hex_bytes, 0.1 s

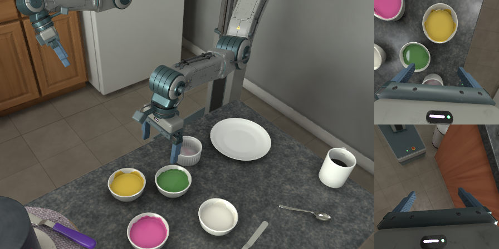R -393 700 1107, 43 89 -13, 33 -29 -90, 110. L -30 707 695, -7 100 -7, -69 0 73, 110. Camera 815, 4 67 75, 100 -7 0

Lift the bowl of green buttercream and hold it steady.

81383F8317CA83E83800081F74582280083A7FF000
